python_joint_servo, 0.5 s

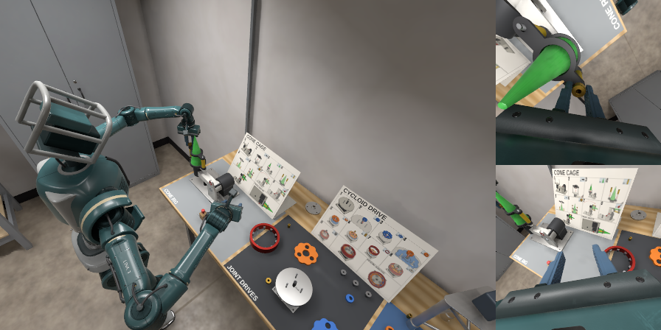R joints 102 102 -96 122 -73 43 -20, 434 -353 299, 67 46 -58, 56 -83 0, 53. L joints 90 28 -80 73 -93 100 -98, 552 161 240, -2 1 -100, -60 80 2, 24. Torso joints 484. Base. Camera 34 -837 1088, 52 53 -67, 75 -66 5
right.servo_j([1.779, 1.774, -1.679, 2.136, -1.274, 0.752, -0.346])
right.gripper.move(0.053)
left.servo_j([1.564, 0.483, -1.399, 1.282, -1.623, 1.753, -1.702])
left.gripper.move(0.024)
torso.move(0.484)
base.move(0.000, 0.000, 0.000)

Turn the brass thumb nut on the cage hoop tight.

left.servo_j([1.560, 0.484, -1.390, 1.287, -1.620, 1.762, -1.255])
left.gripper.move(0.039)
